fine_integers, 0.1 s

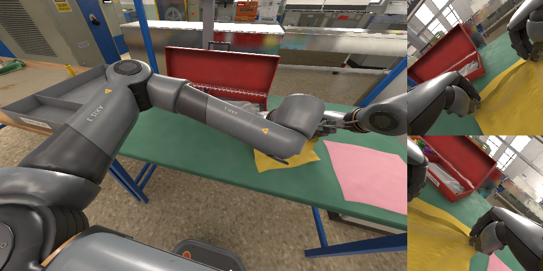R 555 -271 66, 8 2 -100, 99 15 8, 0, tips 17 41 123, 24 56 123, 6 51 125, -14 43 56. L 506 -104 67, 8 0 -100, -98 -20 -8, 0, tips 17 -45 122, 24 -57 123, 6 -51 124, -14 -43 57. Base. Head 14 46. Camera 128 20 417, 68 17 -72, 25 -97 0
55457,-27079,6632,20217,23464,1078,0,1746,4131,12259,2434,5608,12338,560,5111,12501,-1354,4258,5619,50558,-10386,6667,-23861,19574,-968,0,1720,-4483,12250,2446,-5733,12338,560,-5072,12383,-1358,-4316,5656,0,0,0,2490,7981

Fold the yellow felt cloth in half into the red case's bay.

55474,-27089,7074,20212,23463,1077,0,2259,7557,10324,2335,4019,11636,560,3173,11302,-1334,4187,5695,50546,-10418,7117,-23856,19577,-978,0,2310,-7865,10262,2355,-4141,11663,560,-3428,11347,-1350,-4325,5659,9,0,6,2494,7978
